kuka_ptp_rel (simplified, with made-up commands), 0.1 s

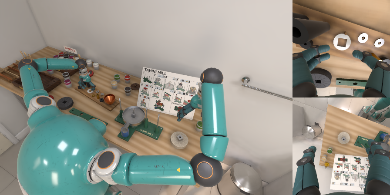R joints 111 91 -65 91 110 -115 -88, 416 -395 344, 0 -1 -100, -49 87 -1, 126, tips 0 -75 146, 12 74 147, -12 74 147. L joints 76 94 -76 101 -82 73 -52, 426 448 49, 0 0 -100, 24 -97 0, 52, tips 0 35 133, 12 -34 134, -12 -35 134. Torso joints 468. Base. Camera -87 -462 926, 58 40 -71, 59 -81 3

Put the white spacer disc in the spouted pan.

L: PTP_REL {A1 -0.72, A2 -1.10, A3 -0.25, A4 -1.17, A5 -0.51, A6 -0.85, A7 -0.25}
L: GRIP(52.7)
